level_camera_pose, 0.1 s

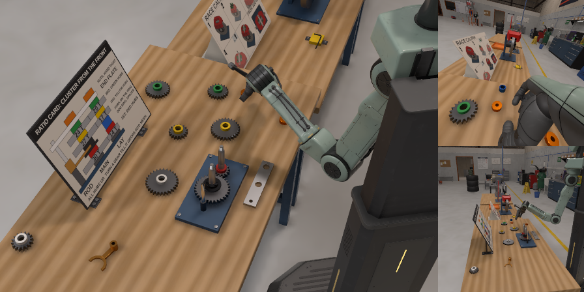R 109 1385 1487, -32 92 23, 60 1 80, 24, tips 22 26 128, 22 87 131, 8 52 89, -13 49 80. Base. Camera 1464, 0 75 67, 100 0 0
R527846622468592523560501580024t500500500i500500500m500500500r500500500 B500500500

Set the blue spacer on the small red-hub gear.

R531850634471592526567500574025i500499500m500500499
